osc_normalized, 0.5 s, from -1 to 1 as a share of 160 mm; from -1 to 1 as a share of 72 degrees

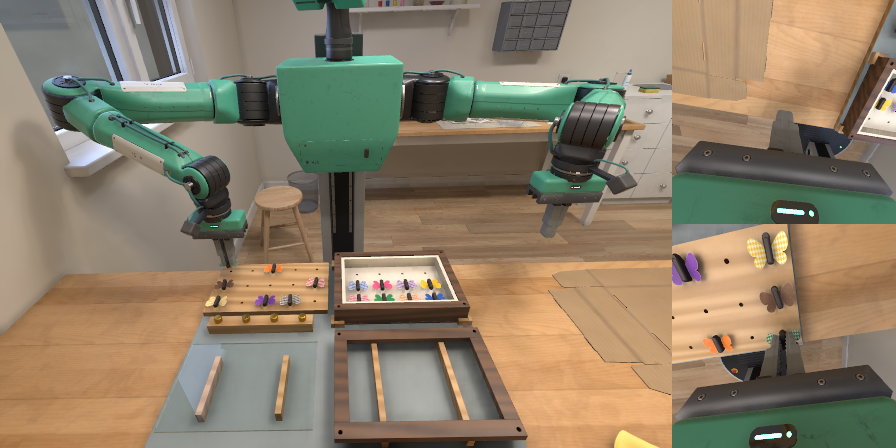R 434 -272 67, 0 0 -100, 1 -100 0, 7. L 488 411 164, 0 0 -100, 1 -100 0, 0. Base. Camera 1024 -3 528, -85 -2 -53, 0 100 -3

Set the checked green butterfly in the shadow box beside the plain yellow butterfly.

[0.031, 0.572, 0.186, 0.000, 0.000, 0.000, 0.92, 0.002, 0.002, -0.002, 0.000, 0.000, 0.000, 1.00, 0.000, 0.000, 0.000]
